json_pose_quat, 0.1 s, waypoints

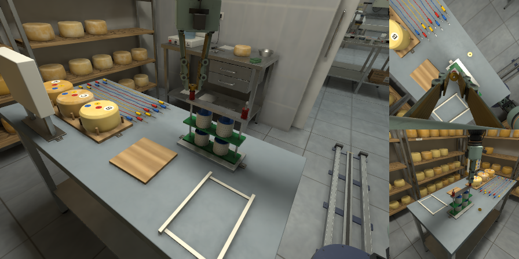R 889 187 253, 0 -1 -100, -73 -69 0, 29. Base. Camera 529 717 496, 45 -70 -56, -82 -57 6
{"arm": {"position": [0.889, 0.187, 0.253], "rotation": [0.002, 0.918, -0.396, 0.003], "gripper": 0.029}, "base": [0.000, 0.000, 0.000]}

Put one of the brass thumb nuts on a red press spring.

{"arm": {"position": [0.889, 0.187, 0.252], "rotation": [0.001, 0.786, -0.618, 0.003], "gripper": 0.023}}
